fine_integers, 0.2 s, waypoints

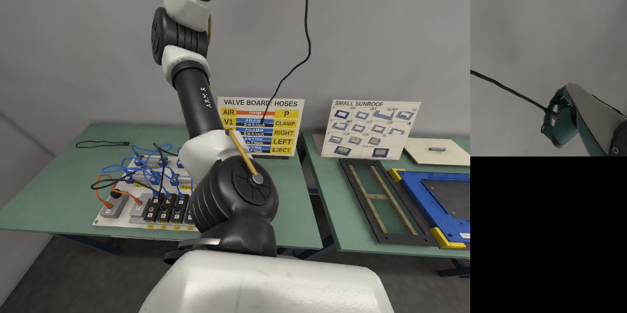R -128 -636 824, -69 -71 13, 72 -66 20, 1, tips 18 35 106, 19 57 107, 7 45 63, -10 43 55, -22 42 50. Base. Head -85 49. Camera -3 -84 680, 6 -65 -76, -100 -9 0
-12814,-63571,82379,16197,4978,-16937,77,1785,3550,10559,1859,5731,10656,678,4523,6288,-1011,4332,5539,-2192,4187,5045,0,0,0,-14817,8529

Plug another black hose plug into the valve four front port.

-12598,-63888,82245,16198,4975,-16932,3,2064,5504,9315,2297,3822,9418,680,4446,6254,-1025,4361,5520,-2152,4186,5043,-442,728,130,-14812,8529
